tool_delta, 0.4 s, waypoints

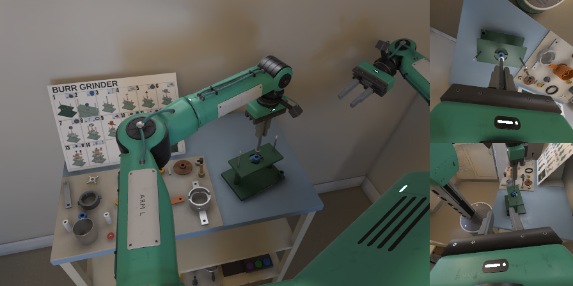R 417 538 728, -75 47 -46, -52 -1 85, 36. L 158 619 657, -1 100 0, -86 -1 -51, 9. Base. Camera 841, 2 71 70, 100 -3 0

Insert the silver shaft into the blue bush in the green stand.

R500501501500499500500 L499500505500500500491 B500500500
